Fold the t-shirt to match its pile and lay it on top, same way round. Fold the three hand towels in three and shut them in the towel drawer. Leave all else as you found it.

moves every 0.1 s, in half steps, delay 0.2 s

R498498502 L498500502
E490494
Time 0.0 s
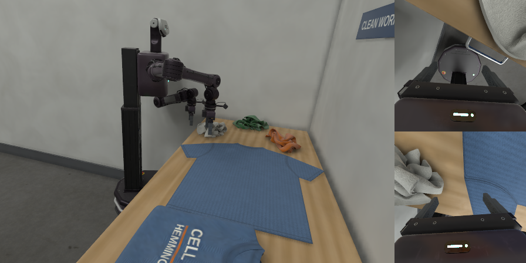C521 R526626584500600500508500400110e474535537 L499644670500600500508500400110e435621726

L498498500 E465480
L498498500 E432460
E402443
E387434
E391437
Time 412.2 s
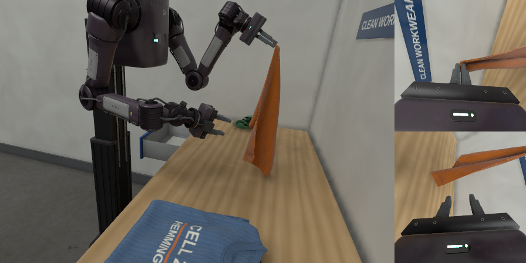C521 R532573457584531545535406499043e411554466 L576501496585547474455588513003e503545542

hold
hold
hold
hold
hold
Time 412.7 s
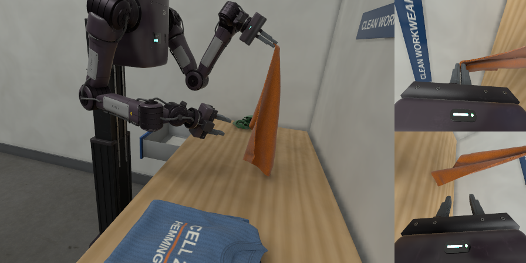C521 R532573457584531545535406499043e411554466 L576501496585547474455588513003e503545542

hold
hold
hold
hold
hold
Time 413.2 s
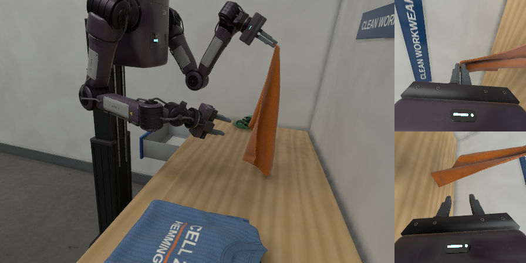C521 R532573457584531545535406499043e411554466 L576501496585547474455588513003e503545542

hold
hold
hold
hold
hold
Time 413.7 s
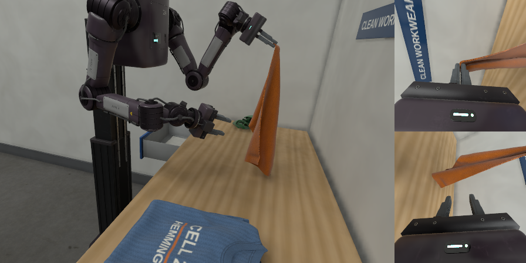C521 R532573457584531545535406499043e411554466 L576501496585547474455588513003e503545542

hold
hold
hold
hold
hold
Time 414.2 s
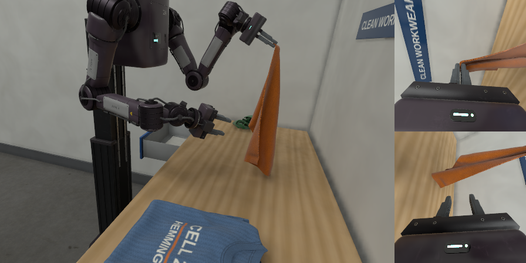C521 R532573457584531545535406499043e411554466 L576501496585547474455588513003e503545542

hold
hold
hold
hold
hold
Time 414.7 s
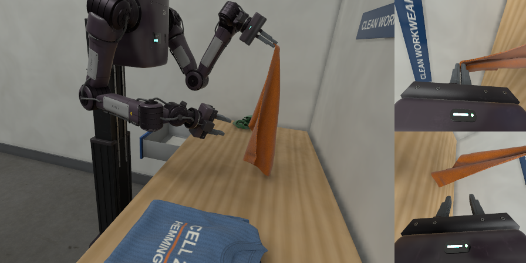C521 R532573457584531545535406499043e411554466 L576501496585547474455588513003e503545542

Le507500517
Le510502533
Le511502536
Le511502536
R496498501502500499500 L496498501496498499500e509500531
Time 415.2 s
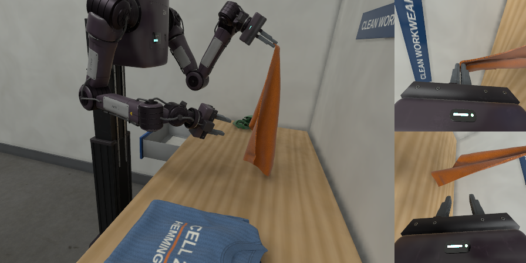C521 R532573457584531545535406499043e411554466 L576501496585547475455588513003e503546545

R496498501504502501500 L498498501488494502500e506498521
R496498499507502504500 L498498501481490506500
R496496499512502505500 L498498501475486507500e507498515
R498496499514502504500 L498498501469484509500e509498522
R498496499514502504500 L500498500467482510500
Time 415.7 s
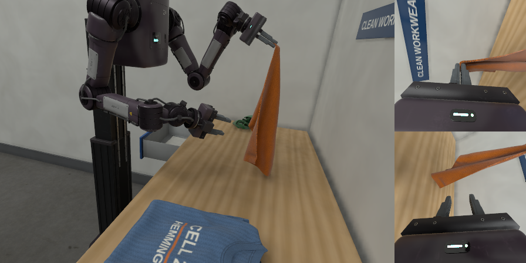C521 R531573457584531545536407495043e411554466 L576501496585547474452588503003e505546551

R496496501512502505500 L501498502467482510500
R496496501512504505500 L498498501469482509500e510496526
R496496499514504504500 L498498501469484509500e511494536
R494496500514502504500e499500490 L499498502467484510500
R496496499512502505500e495500483 L498498501467482510500
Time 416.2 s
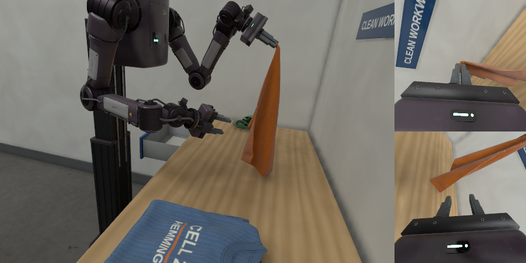C521 R531572456584529547540410483043e412555466 L577501496584547475447579470003e507545557

R496498499512502505500e493502483 L498500499469482509500
R496498499514502504500 L500500500469482509500e509494516
R496496499514502504500 L500500500469482509500
R498494501514504504500 L499498502469484509500
R498496501514504504500 L498498501467484510500
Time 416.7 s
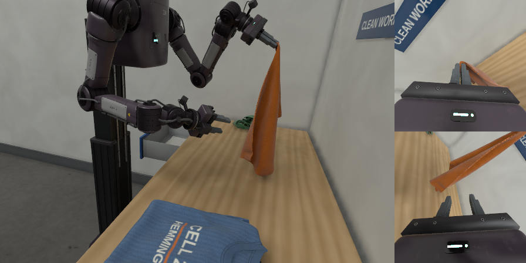C521 R530572456583526549544415471043e411555463 L577501496584547474448560440003e509544562

R496498501512502505500 L498498501467482510500
R496496501512502505500 L498498501469482509500
R496496501514502504500 L498498501469482509500
R498496501514502504500 L498498501469482509500
R498496499514504504500 L498498501469484507500
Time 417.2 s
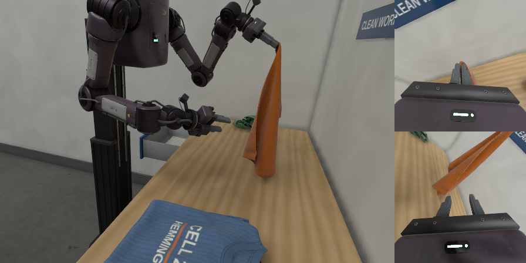C521 R530571456584524549547422459043e411555464 L577501496584547474455534417003e510543565

R498496501514504504500e495500491 L498498501467484508500
R496496501512502505500 L498498501467482510500
R496496501512502505500e495500485 L498498501469482509500
R498496501514502506500 L500498500469482509500
R498496501516502506500 L498498501469484509500
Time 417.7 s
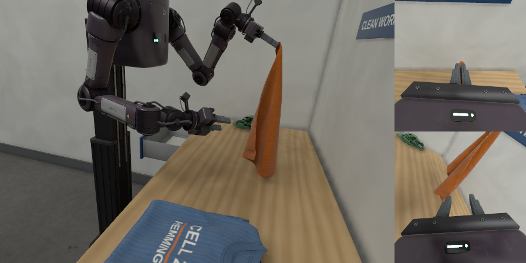C521 R530570456584521550549430448043e411555463 L578501495584547474469503405003e511542567

R498496501516502506500 L498498501469484509500
R497496503514502506500 L498498501467482510500
R497496503514500506500 L498498501467482510500
R499496502514500506500 L498498501469482509500
R498496501514502506500 L498498501469482509500
